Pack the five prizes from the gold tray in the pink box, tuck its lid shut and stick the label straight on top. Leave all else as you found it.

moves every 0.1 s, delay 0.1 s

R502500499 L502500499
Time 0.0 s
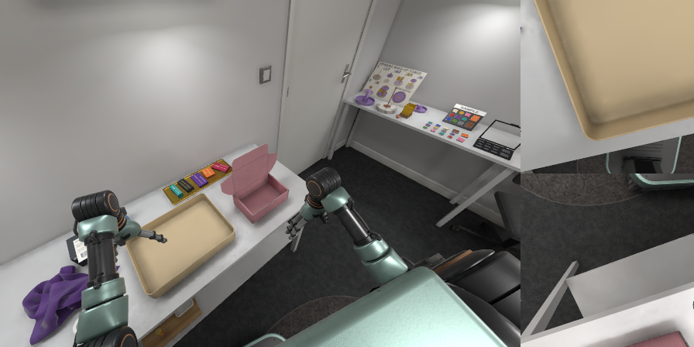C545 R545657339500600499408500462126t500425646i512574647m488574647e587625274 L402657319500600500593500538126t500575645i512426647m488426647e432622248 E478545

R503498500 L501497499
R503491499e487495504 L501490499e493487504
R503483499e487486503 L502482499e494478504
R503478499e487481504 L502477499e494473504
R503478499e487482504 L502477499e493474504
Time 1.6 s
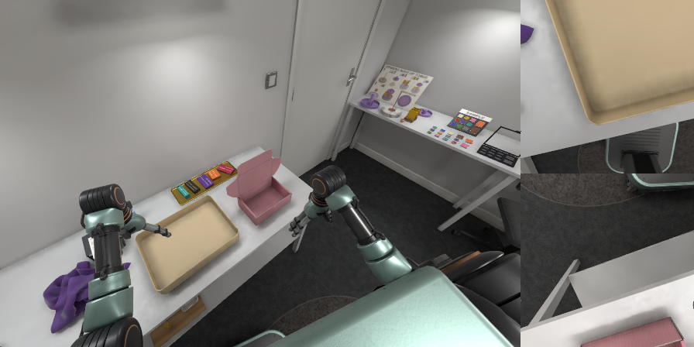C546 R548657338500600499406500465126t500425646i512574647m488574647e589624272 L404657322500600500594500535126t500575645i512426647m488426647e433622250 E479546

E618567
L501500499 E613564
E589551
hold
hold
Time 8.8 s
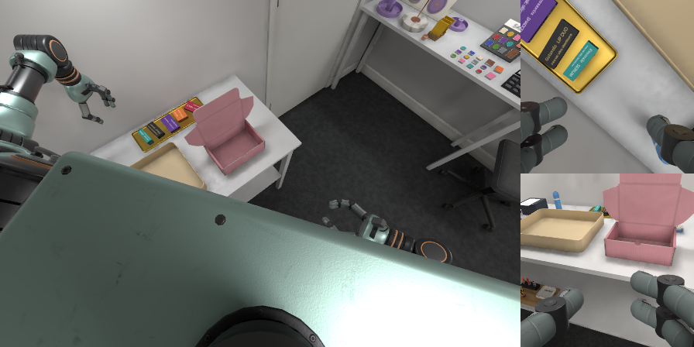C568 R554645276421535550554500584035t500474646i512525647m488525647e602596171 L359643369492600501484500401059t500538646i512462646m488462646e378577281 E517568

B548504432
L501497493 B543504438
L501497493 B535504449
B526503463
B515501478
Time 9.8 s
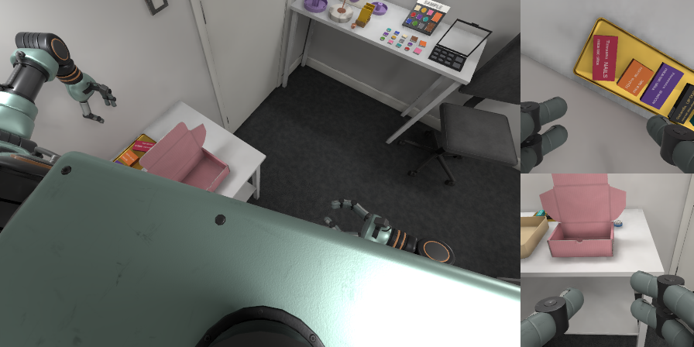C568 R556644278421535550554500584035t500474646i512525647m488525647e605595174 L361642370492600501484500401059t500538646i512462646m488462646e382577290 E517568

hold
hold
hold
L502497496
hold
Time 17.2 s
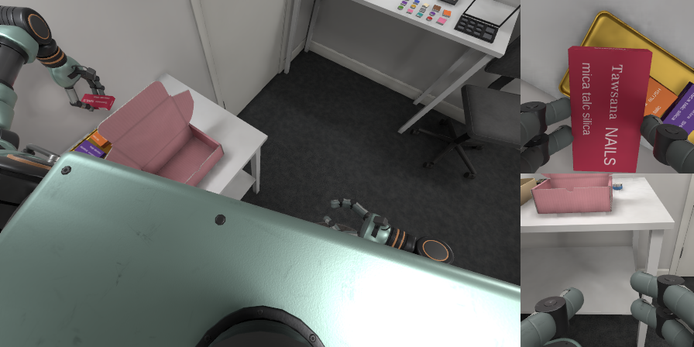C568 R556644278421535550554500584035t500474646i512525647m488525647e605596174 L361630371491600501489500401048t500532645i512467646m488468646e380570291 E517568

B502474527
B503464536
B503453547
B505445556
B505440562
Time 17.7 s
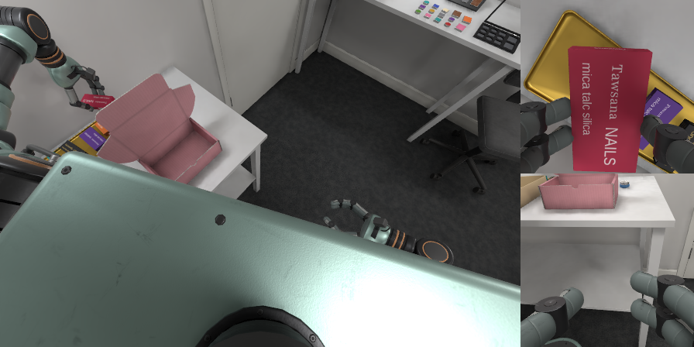C568 R555645276421535550554501584035t500474646i512525647m488525647e602595170 L359630369491600500489499401048t500532645i512467646m488468646e377569287 E517568

L497500493 B506436566
L501501496 B507435568
B508433571
B508432572
B507431571
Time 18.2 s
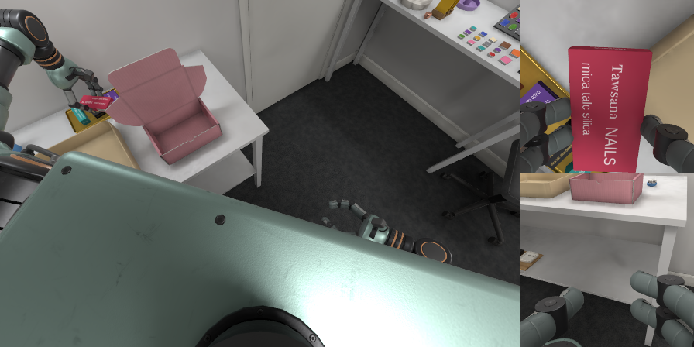C568 R554644277421535550554500584035t500474646i512525647m488525647e601596172 L358630370492600501489500401048t500532645i512467646m488468646e377569289 E517568

L500503499 B505434568
R498502504 L499505504 B505439563
L499506507 B506446557
B505455547
B505462541
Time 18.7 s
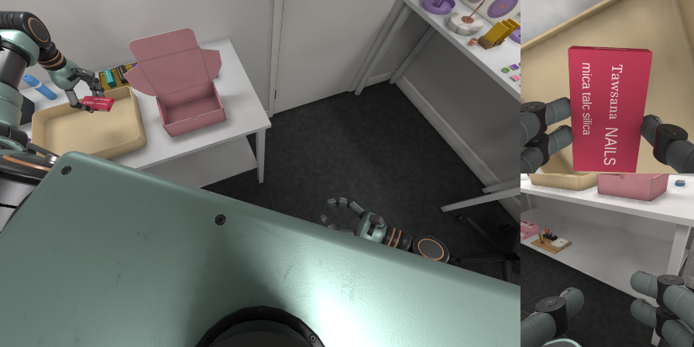C567 R552645280421535550554500584035t500474646i512525647m488525647e597599176 L356630373491600502489501401048t500532645i512467646m488468646e377573294 E517568

B503472530
B501482519
B500492508
hold
hold
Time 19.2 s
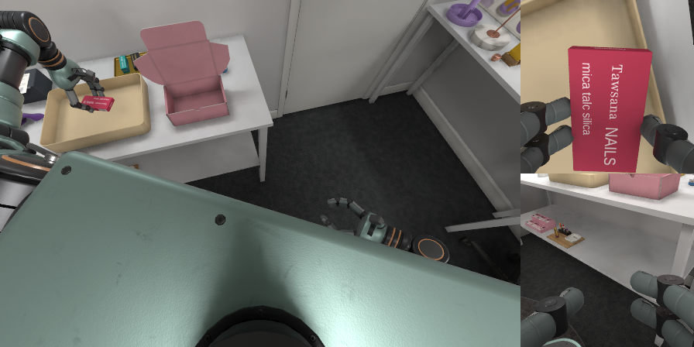C567 R552645279421535550553500585035t500474646i512525647m488525647e597598176 L356630372491600501489500401048t500532645i512467646m488468646e377573294 E517568

hold
hold
R502501498
hold
L500500499
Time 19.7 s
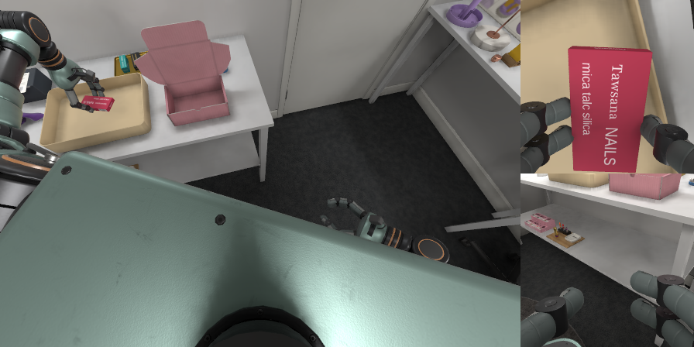C568 R552645279421535550554500584035t500474646i512525647m488525647e598598175 L357630372491600501489500401048t500532645i512467646m488468646e378573294 E517568

hold
hold
hold
L512500504500504500500
L525500510500508500500
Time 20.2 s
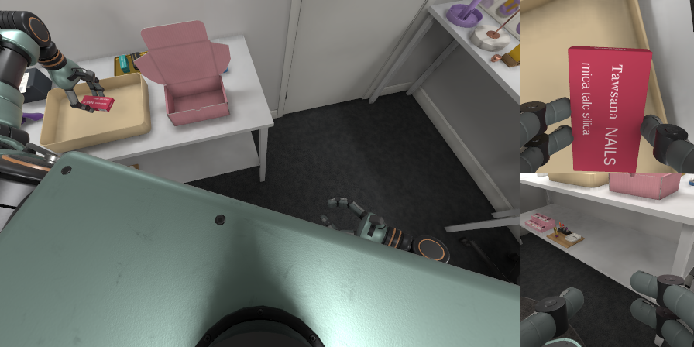C568 R552645279421535550554500584035t500474646i512525647m488525647e598598175 L357630372491600501489500401048t500532645i512467646m488468646e378573294 E517568

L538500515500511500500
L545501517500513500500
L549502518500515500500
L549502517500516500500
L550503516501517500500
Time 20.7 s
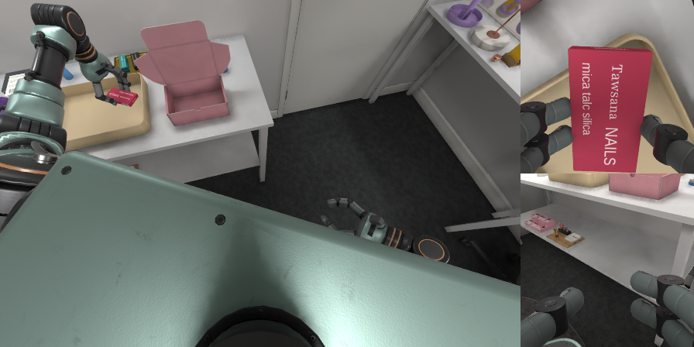C568 R552645279421535550554500584035t500474646i512525647m488525647e598598175 L378631381492600503466500406048t500532645i512467646m488468646e387583300 E517568

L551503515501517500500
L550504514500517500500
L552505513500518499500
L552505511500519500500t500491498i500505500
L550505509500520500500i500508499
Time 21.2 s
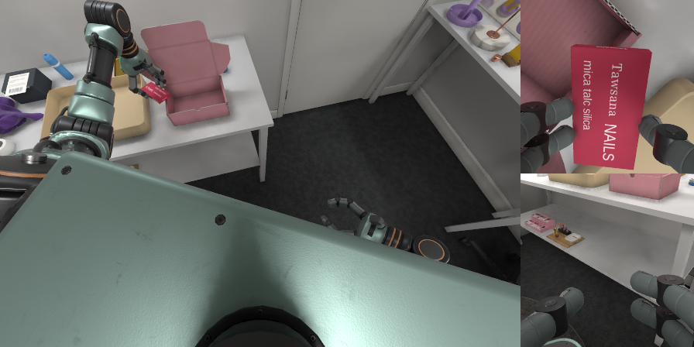C568 R552645279421535550554500584035t500474646i512525647m488525647e598598175 L405633389494600506438501422041t500528645i512470646m488471646e403593308 E517568

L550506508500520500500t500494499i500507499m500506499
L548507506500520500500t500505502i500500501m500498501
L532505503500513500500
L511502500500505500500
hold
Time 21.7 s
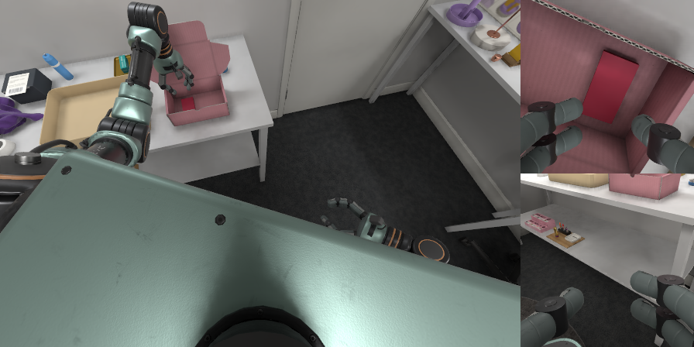C568 R552645279421535550554500584035t500474646i512525647m488525647e597598175 L427635393495600507417500444037t500528645i512473646m488473646e419600313 E517568

Li500499500
L500502500500501500500t500506500i500494500m500494500
L501505501500504500500t500514500i500485500m500486500
L500509502500507500500t500519500i500480500m500481500
L499511503500508500500
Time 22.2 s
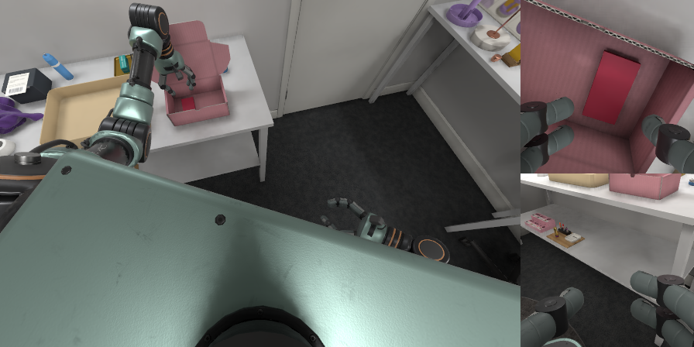C568 R552645279421535550554500584035t500474646i512525647m488525647e598598175 L427636393496600507415500447056t500538646i512464647m488464647e420600313 E517568

L499511503500508500500m500491500
L499510503501509500500i500497500
L499510503501509500500
L499511503500509500500
L499512504500509500500
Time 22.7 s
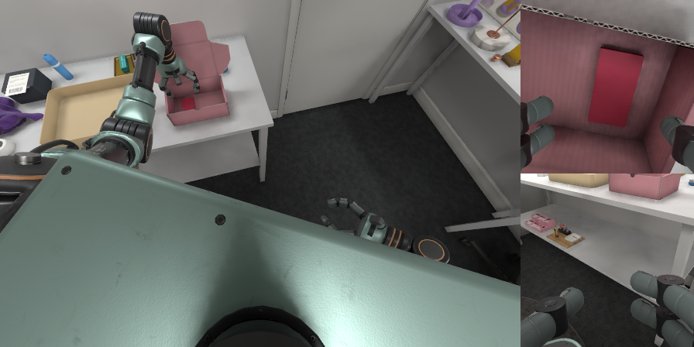C568 R552645279421535550554500584035t500474646i512525647m488525647e598598175 L426642395497600508408500461079t500549646i512452647m488452647e421600313 E517568

L499514503500508500500
L500517502500507500500
L500522501
L500525500501502500500
L499525499
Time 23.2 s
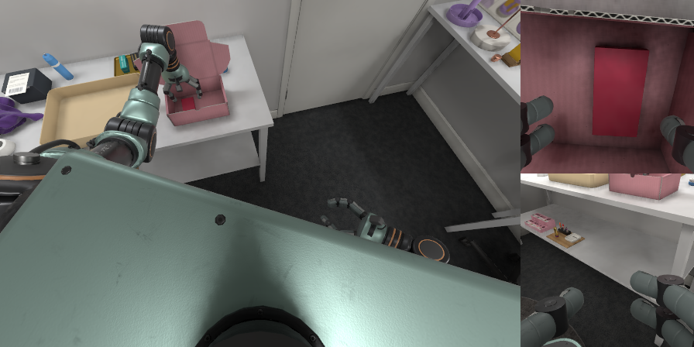C568 R552645279421535550554500584035t500474646i512525647m488525647e598598175 L426651397498600508404500472080t500549646i512452647m488452647e423601313 E517568

L499524499
L500520499
L500517499500500500500
L500514500
L500512500
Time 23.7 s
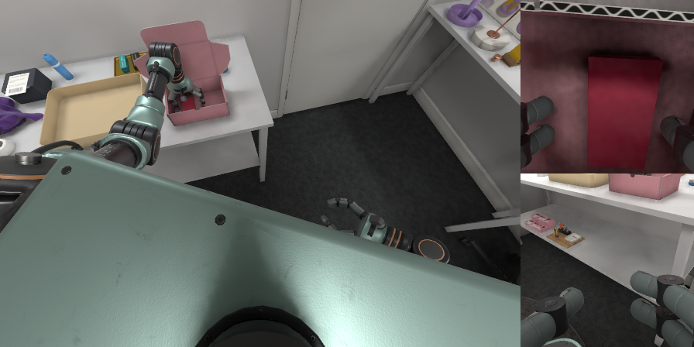C568 R552645279421535550554500584035t500474646i512525647m488525647e598598175 L426662397498600508404500473080t500549646i512452647m488452647e425602312 E517568

hold
L500502499
hold
hold
Lt500493500i500506500m500506500
Lt500487500i500512500m500512500
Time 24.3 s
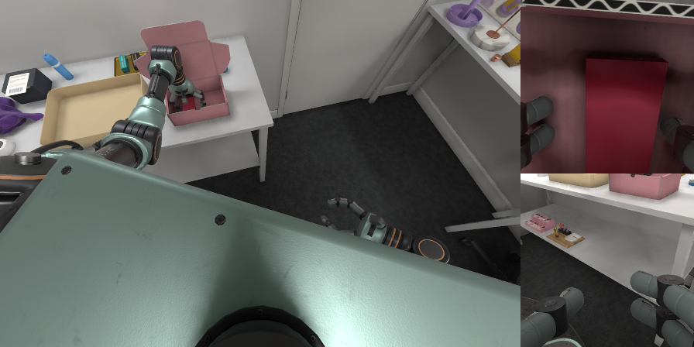C568 R552645279421535550554500584035t500474646i512525647m488525647e598598175 L426664397498600509404501473079t500549646i512452647m488452647e425602313 E517568

Li500512500m500512500
Lt500489500i500512500m500512500
Lt500490500i500512500m500510500
Lt500495500i500512500m500505500
Lt500499500i500501500m500501500
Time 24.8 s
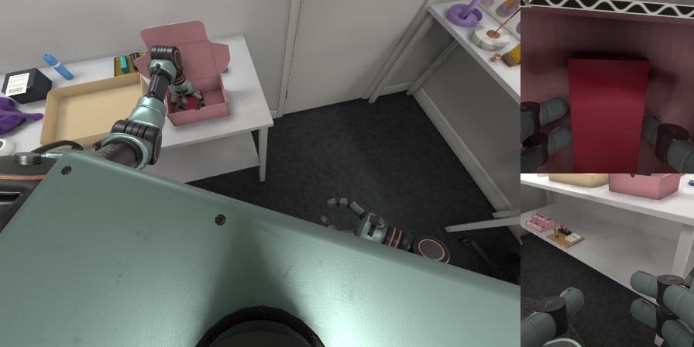C568 R552645279421535550554500584035t500474646i512525647m488525647e598598175 L426664397498600509404501473050t500533646i512464647m488467647e425602313 E517568

Lt500496499i500499500m500505499
Lt500492498i500501500m500507499
Lt500491497i500503499m500508498
L499499499t500492498i500503500
L500491499t500491498i500505499m500511498
L504482501
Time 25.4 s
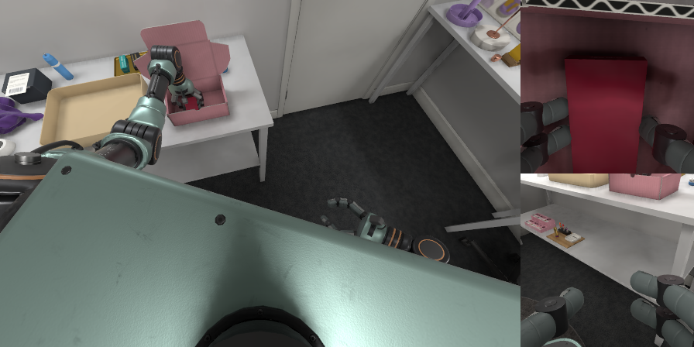C568 R552645279421535550554500584035t500474646i512525647m488525647e598598175 L426664397498600508404500473048t500531645i512465646m488467647e425602313 E517568

L515481505
L525487509500501500500
L531494511
L530498512500501500500
L525500510500501500500
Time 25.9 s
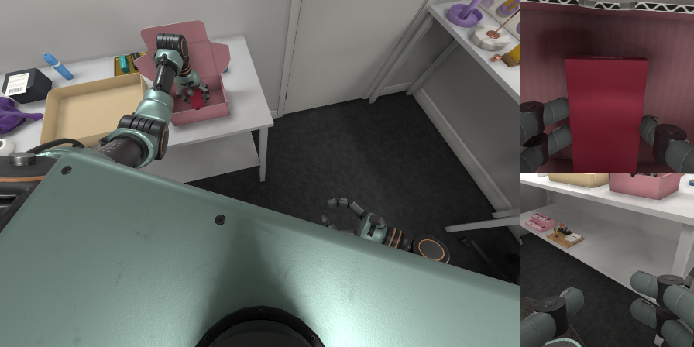C568 R552645279421535550554500584035t500474646i512525647m488525647e598598175 L435657400498600508404500474048t500531645i512466646m488467647e431601316 E517568

L519501506
L509501502
L502500500
hold
hold
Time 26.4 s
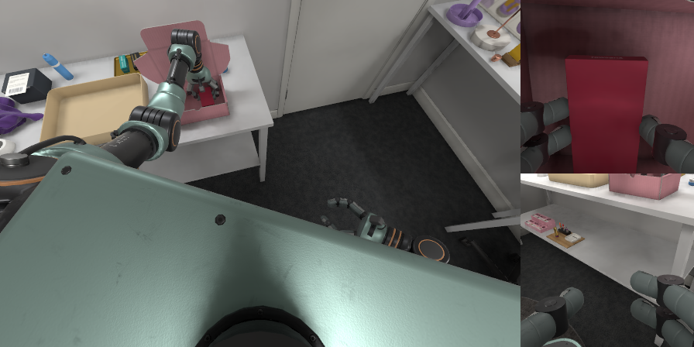C568 R552645279421535550554500584035t500474646i512525647m488525647e598598175 L443656403498600508403500475048t500531645i512466646m488467647e438598319 E517568

hold
hold
L499501500
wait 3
L498506501501502500500
L498512502501504500500
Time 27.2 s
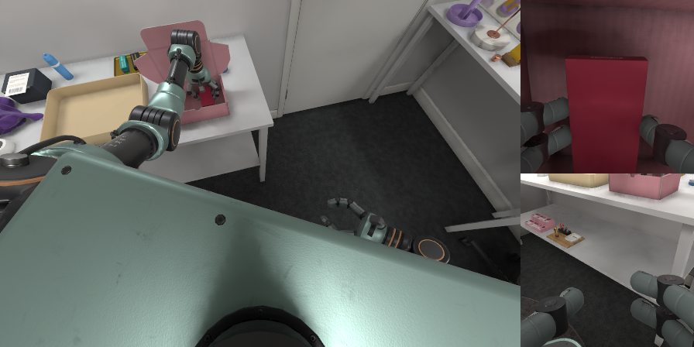C568 R552645279421535550554500584035t500474646i512525647m488525647e598598175 L443657404498600508403500475048t500531645i512466646m488467647e438598319 E517568

L498513501
L500510500
L500509500
L500509499
hold
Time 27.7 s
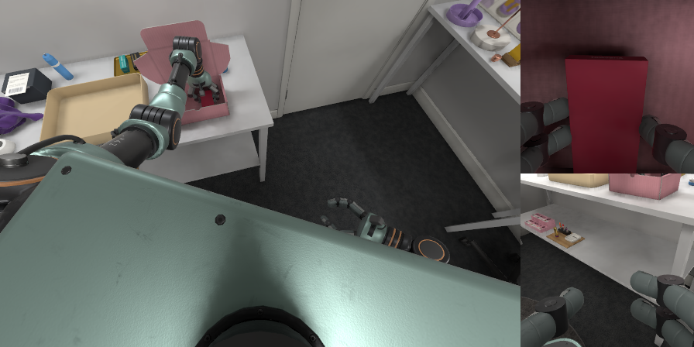C568 R552645279421535550554500584035t500474646i512525647m488525647e598598175 L443662404498600509402500478048t500531645i512466646m488467647e438597320 E517568

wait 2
Lt500493499i500503500m500508499
Lt500498500i500501500m500503500
Lt500501500i500499500m500499500
Lt500502500i500498500m500498500
Lt500503500i500496500m500497500
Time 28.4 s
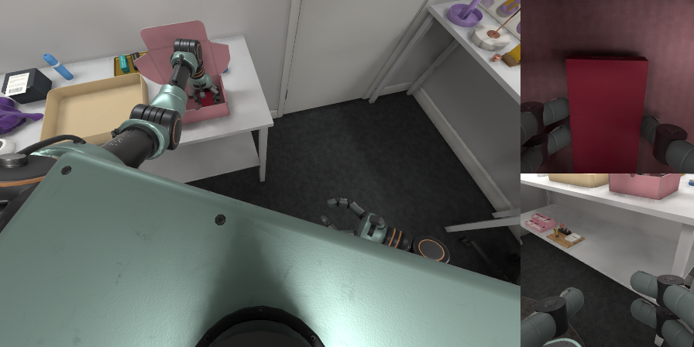C568 R552645279421535550554500584035t500474646i512525647m488525647e598598175 L443664404498600509402500478049t500533645i512465646m488467647e438597320 E517568

Lt500504500i500495500m500496500
L500501500t500505500i500497500
Lt500504500i500499500
Lt500503500
hold
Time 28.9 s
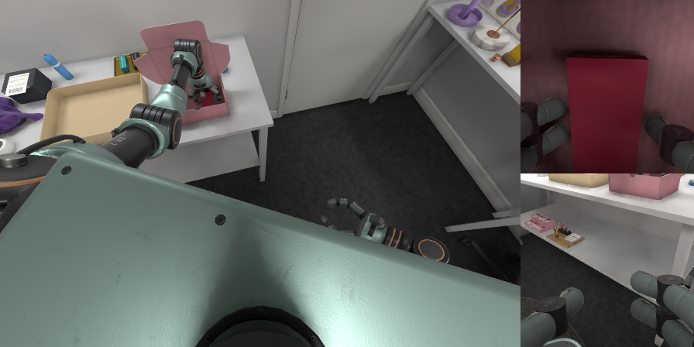C568 R552645279421535550554500584035t500474646i512525647m488525647e598598175 L443664404498600509402500478059t500538645i512461646m488462647e439597320 E517568

L499498499
L500487499
L500473499
L500458500500499499500
L497451498
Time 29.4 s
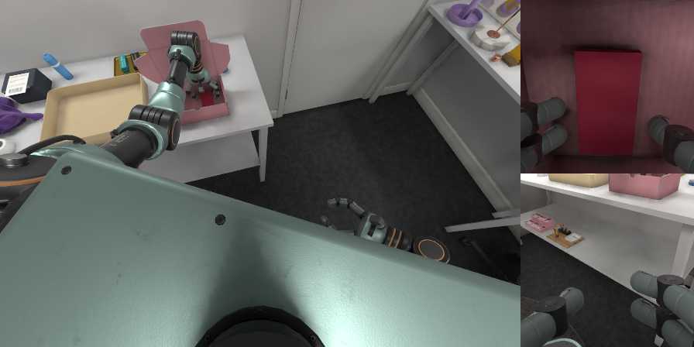C568 R552645279421535550554500584035t500474646i512525647m488525647e598598175 L443656404498600509403500478061t500539645i512461646m488462647e438598320 E517568

L485452495500498500500
L471461490500495500500
L458476485499493500500
L450488482499492500500
L447496481500492500500
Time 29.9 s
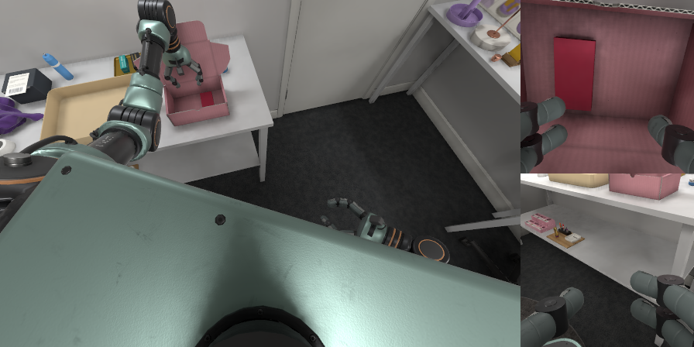C568 R552645279421535550554500584035t500474646i512525647m488525647e597598175 L432636401498600509404501471061t500539645i512461646m488462647e426597318 E517568

L445499480500492500500
L447502481500493500500
L447504481500493500500
L447506481500494500500
L446507481500494500500
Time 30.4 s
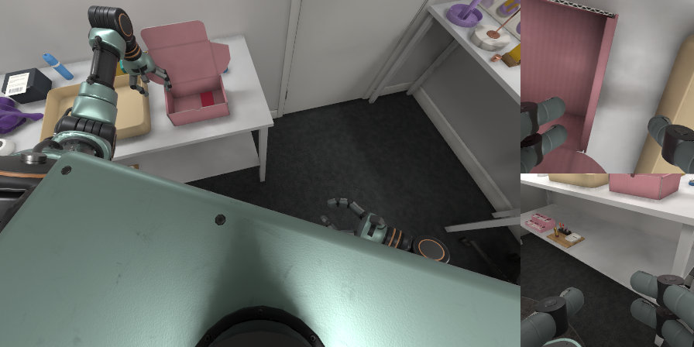C568 R552645279421535550553500584035t500474646i512525647m488525647e598598175 L401636390497600508410501457061t500539645i512461646m488462647e404594308 E517568

L447508481500494500500
L451509482500495500500
L460508485500496500500
L471506489500497500500
L484503494
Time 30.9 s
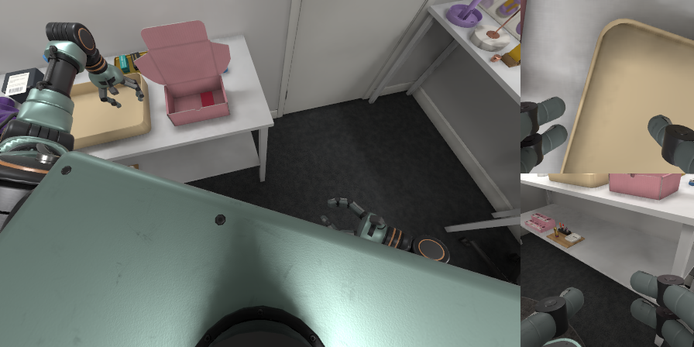C568 R552645279421535550554500584035t500474646i512525647m488525647e598598175 L376640382496600508414501449061t500539645i512461646m488462647e388586299 E517568

hold
hold
hold
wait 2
L501500499
hold
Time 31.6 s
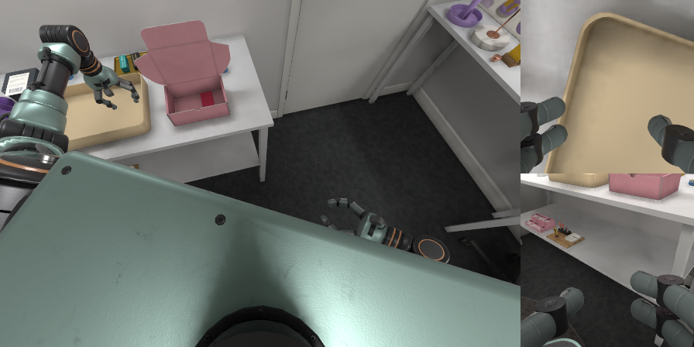C568 R552645279421535550554500584035t500474646i512525647m488525647e598598175 L374640381496600508414501449061t500539645i512461646m488462647e386585298 E517568

hold
L501501498
hold
L500500499
B502506498
B505515495
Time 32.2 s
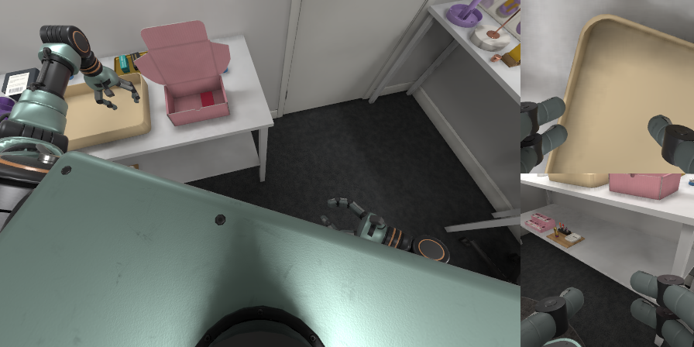C568 R552645279421535550554500584035t500474646i512525647m488525647e598598175 L374640381496600508414501449061t500539645i512461646m488462647e386585298 E517568

B508527491
B512537488
B515547485
B518553483
B519559481
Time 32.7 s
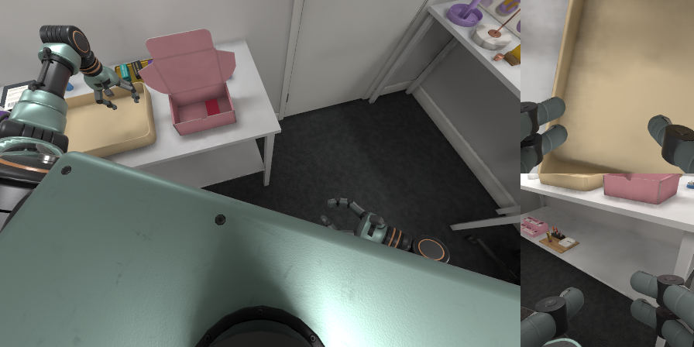C567 R552645279421535550554500584035t500474646i512525647m488525647e600598174 L374640381496600508414501449061t500539645i512461646m488462647e388585296 E517568

B521564480
B522565479
B522564479
B521561480
B519557481
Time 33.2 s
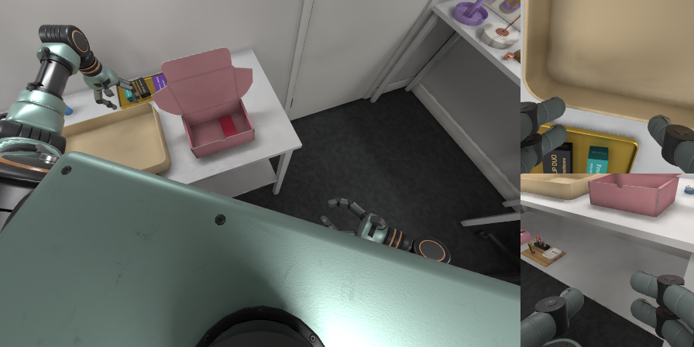C568 R554644277421536550554500584035t500474646i512525647m488525647e605597169 L376642379497600507414501449061t500539645i512461646m488462647e391584290 E517568

B516551483
B514544486
B511535489
B508524492
B505514495
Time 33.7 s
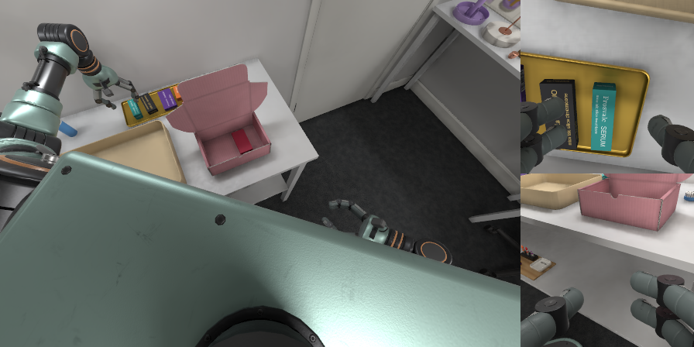C568 R554644276421535550554500584035t500474646i512525647m488525647e604595170 L376641378496600507414501449061t500539645i512461646m488462647e388583291 E517568

L503496494
L502496494
L500498495
hold
hold
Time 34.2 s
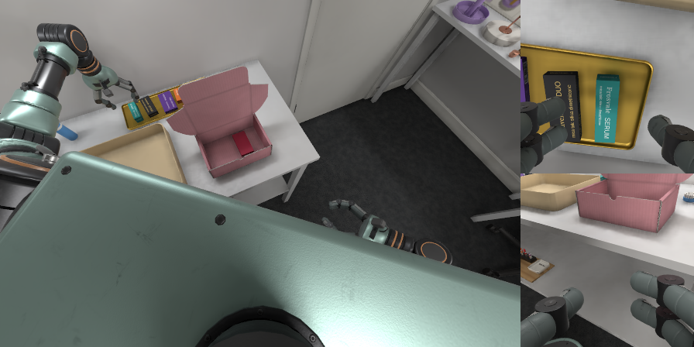C568 R553645277421535550554500584035t500474646i512525647m488525647e601595172 L375640379496600508414500449061t500539645i512461646m488462647e384582293 E517568

hold
hold
hold
hold
hold
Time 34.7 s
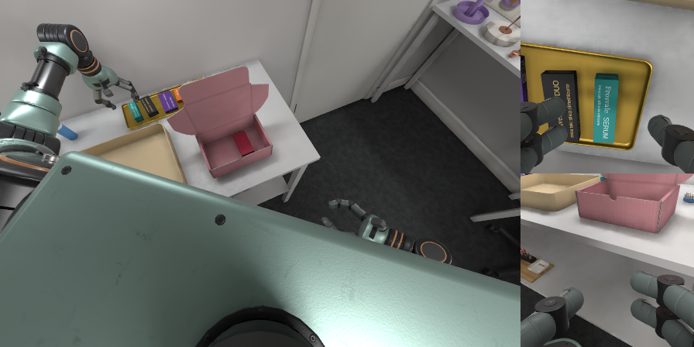C568 R553644277421535550554500584035t500474646i512525647m488525647e601596172 L375640379496600508414501449061t500539645i512461646m488462647e385583293 E517568

L499509500502500501500t500497500i500503501m500504500
L498518502503500502500t500488500i500512501m500511500
L498523503503500502500t500495500i500504500m500503499
L498522504503500502500t500496499i500503499m500504499
L499521503503500502500t500497500i500504500m500504500
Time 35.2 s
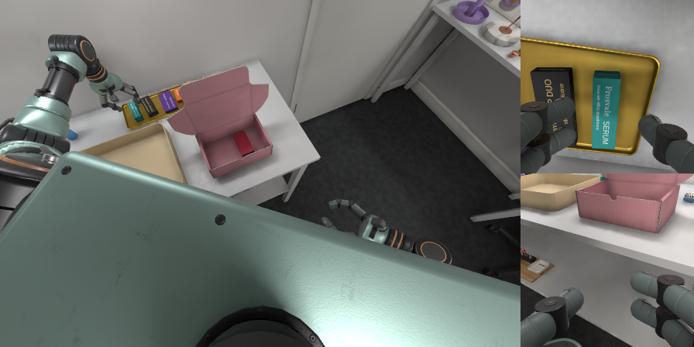C568 R553644277421535550554500584035t500474646i512525647m488525647e601596172 L374646380494599510414500449047t500532646i512468647m488469647e387586293 E517568

L499520501503500502500t500497500i500503500m500502500
L499518499t500495500i500505500m500504500
L500516498t500498500i500503500
L501515497t500498500
L501514497t500495499i500504499m500505499
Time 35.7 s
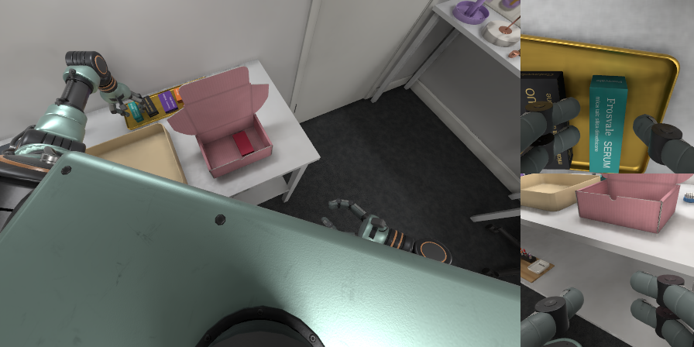C568 R553644277421535550554500584035t500474646i512525647m488525647e601596172 L374657382493599513414500449039t500528645i512472646m488472646e392591294 E517568

L501508497t500498500i500501500m500501500
Lt500501500
L500499497
hold
hold
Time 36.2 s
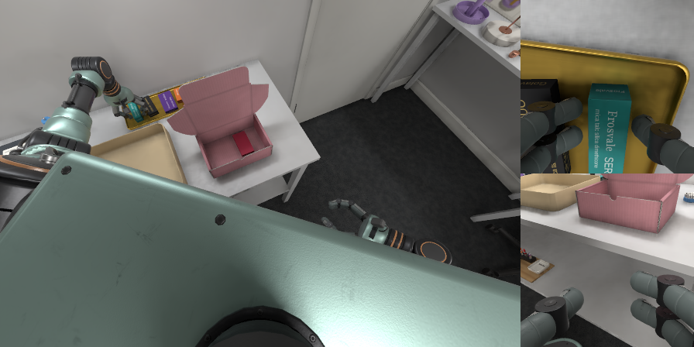C568 R553644277421535550554500584035t500474646i512525647m488525647e601596172 L374661382492599513414500449036t500527645i512474646m488474646e393592295 E517568

hold
hold
L500498497
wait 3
Lt500493500i500508500m500508500
Lt500499500i500501500m500501500
Lt500496499i500504499m500503499
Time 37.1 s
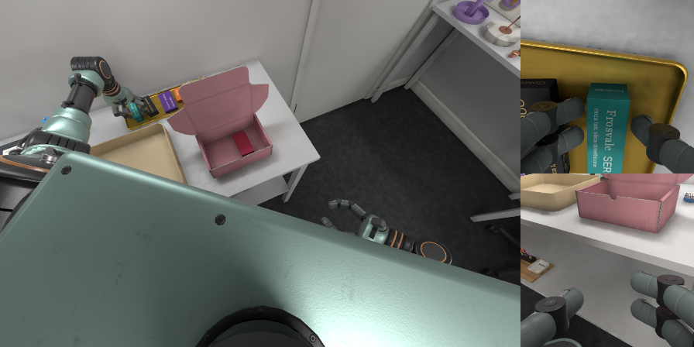C568 R553644277421535550554500584035t500474646i512525647m488525647e601596171 L374661382492599513414500449031t500525645i512477647m488477646e393592294 E517568

Lt500496500i500505500m500505500
Lt500496500i500504500m500504500
Lt500497501i500504501m500503501
Lt500499500i500501500m500500499
Lt500496499i500503499m500503499
Lt500492497i500505498m500505498
hold
L500492497t500492497i500507498m500507498
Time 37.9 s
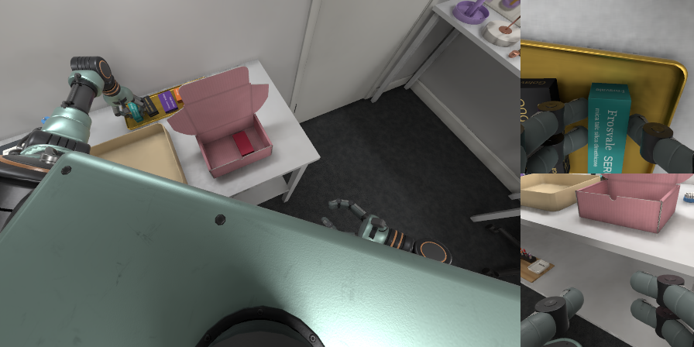C568 R553644277421535550554500584035t500474646i512525647m488525647e601596172 L374661382492599513414500449025t500521645i512480647m488480646e393592294 E517568

L501479497
L500464496
L500454494
L498454491
L497463488500501500500
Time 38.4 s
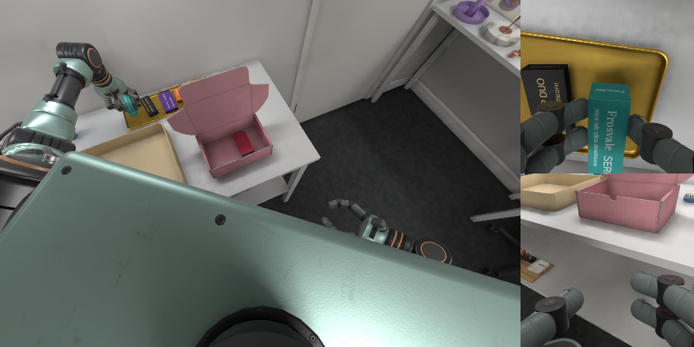C568 R553644277421535550554500584035t500474646i512525647m488525647e601596171 L374648381492599513414500449024t500521645i512480647m488480646e387586292 E517568

L498477488500502500500
L499489492
hold
hold
hold
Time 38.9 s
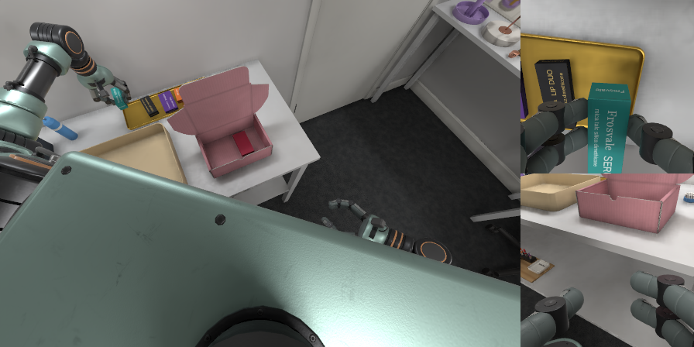C568 R553644277421535550554500584035t500474646i512525647m488525647e601596172 L373637379492599513413500451024t500521645i512480647m488480646e381578289 E517568

hold
B499498500
B495491501
B489481502
B483470503
